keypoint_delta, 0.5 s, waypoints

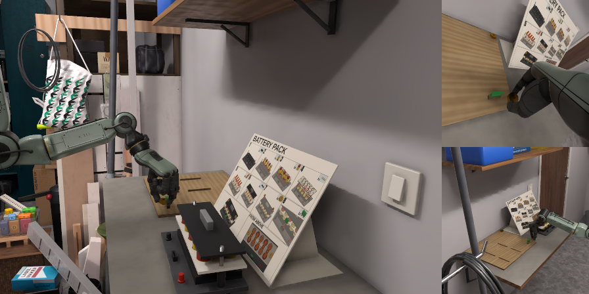R -176 395 1073, 0 100 0, 94 0 -35, 11, tips 20 35 148, 21 77 150, 8 52 83, -14 49 74. Base. Camera 453, 0 20 98, 100 -2 0

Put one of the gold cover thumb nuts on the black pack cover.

R516430426510501497490501504t500508498i501493498m500501493r500502495 B500500500
